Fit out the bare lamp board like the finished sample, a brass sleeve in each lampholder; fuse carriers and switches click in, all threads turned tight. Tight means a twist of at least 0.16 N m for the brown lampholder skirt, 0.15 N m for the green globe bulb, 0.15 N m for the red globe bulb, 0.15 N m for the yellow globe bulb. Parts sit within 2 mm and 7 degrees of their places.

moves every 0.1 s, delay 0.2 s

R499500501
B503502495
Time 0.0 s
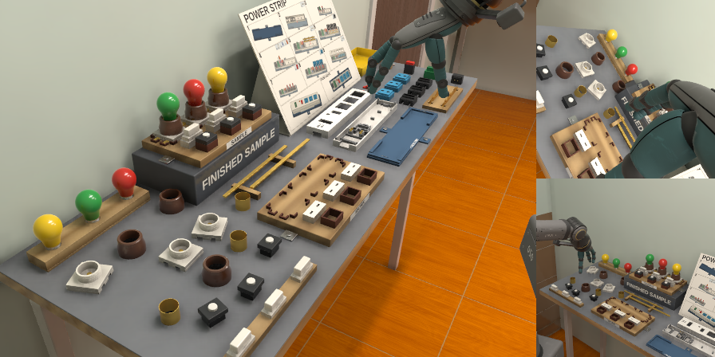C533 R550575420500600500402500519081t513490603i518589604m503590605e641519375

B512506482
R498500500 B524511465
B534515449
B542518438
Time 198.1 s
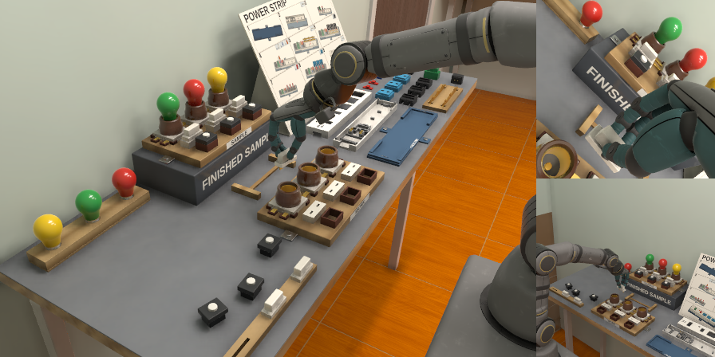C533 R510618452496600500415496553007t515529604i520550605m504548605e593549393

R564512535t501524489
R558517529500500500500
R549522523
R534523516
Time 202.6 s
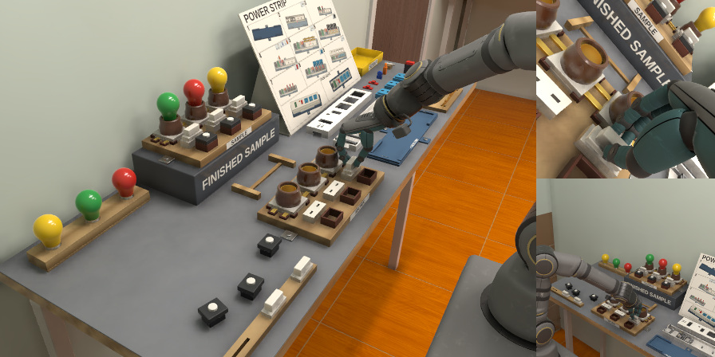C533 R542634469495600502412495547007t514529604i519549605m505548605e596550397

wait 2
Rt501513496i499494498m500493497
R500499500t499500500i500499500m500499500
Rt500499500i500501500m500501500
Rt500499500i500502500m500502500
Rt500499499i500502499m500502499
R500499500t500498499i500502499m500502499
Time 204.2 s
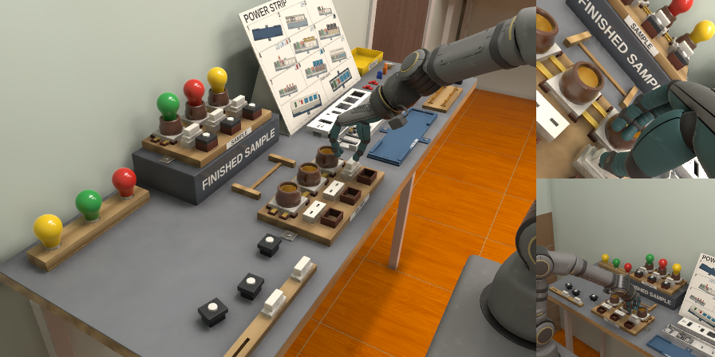C533 R538628465496600502412495548022t513522605i520557605m506557605e599549394

R455496447499501500500
R457498444499501500500
R459499441499501499500
R462501439
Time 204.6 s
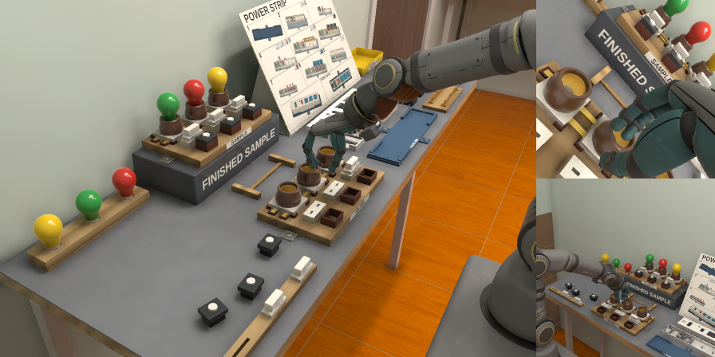C533 R524626450497600502413497549022t513522605i520557605m506557605e601549390

R466502437499501499500
R470503436499502500500
R474503435
R477504434499502500500
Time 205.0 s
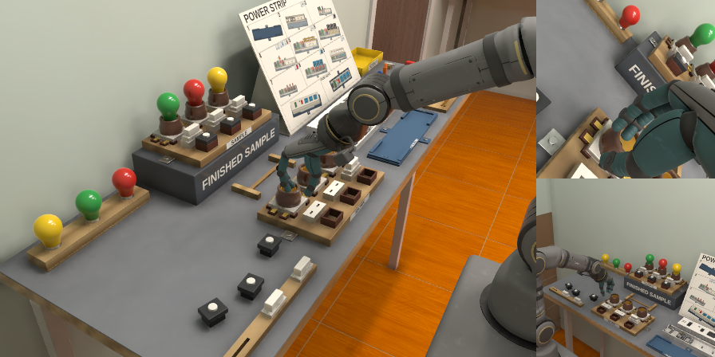C533 R513626433498600501413498549022t513522605i520557605m506557605e601549387

R481505432
R484506432
R488507432499501499500
R491508434
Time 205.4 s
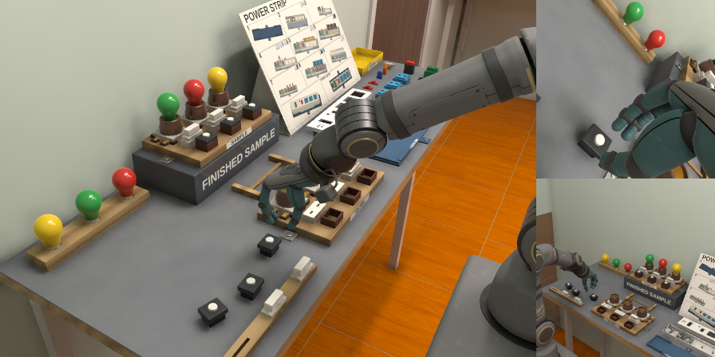C533 R505628409499600501414499551022t513522605i520557605m506557605e600549385

R494509441499502500500
R497509451
R499509465499501500500
R500508477
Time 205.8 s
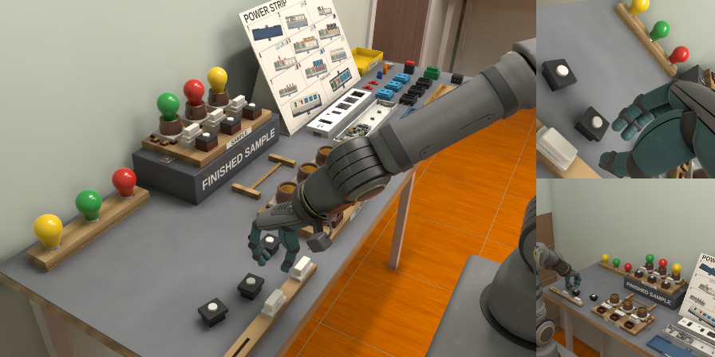C533 R502630388500600501415499552022t513522605i520557605m506557605e597549384

hold
R500503495
hold
hold
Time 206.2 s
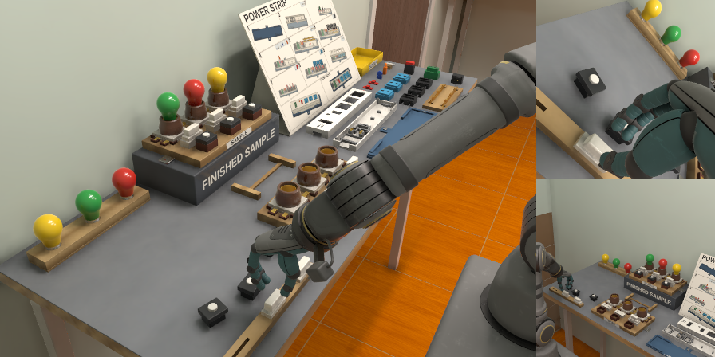C533 R502633381500600500415500552022t513522605i520557605m506557605e594549385

hold
hold
hold
R501499502
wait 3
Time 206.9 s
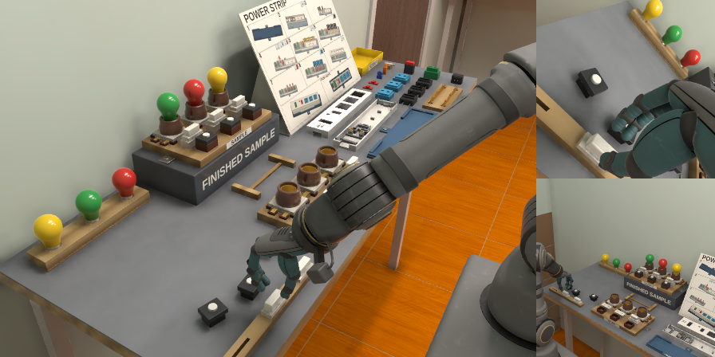C533 R502633380500600500415500552022t513522605i520557605m506557605e594549385

hold
R500504502
R499508502500501500500
R499513502
R499514501t500504500i500497500m500497500
R500513501t500507500i500494500m500495500
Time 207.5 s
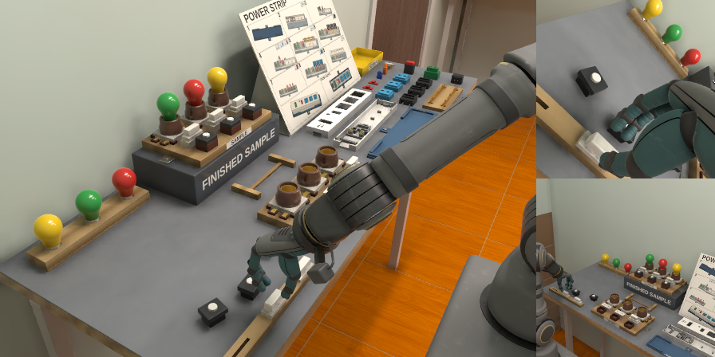C533 R502634381500600500415500552022t513522605i520557605m506557605e593549385

R500509501
Rt500506500i500494500m500495500
Rt500506500i500494500m500495500
R500501501t500502499i500498499m500499500
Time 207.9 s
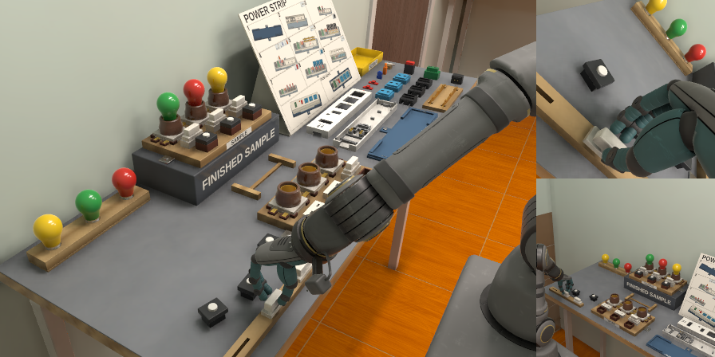C533 R502638381500600500415500553013t513527605i520552606m506553605e591550386

Rt501511496i499494498m499496498
Rt502521491i498490496m499492496
Rt503528487i498486494m499488494
Rt503526488
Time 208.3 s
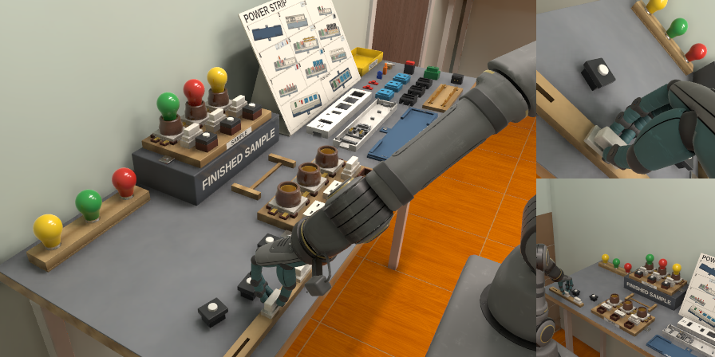C533 R502638381500600500415500553009t513528605i520550606m505551605e590550387

Rt503526488i497486494
hold
hold
R500494501
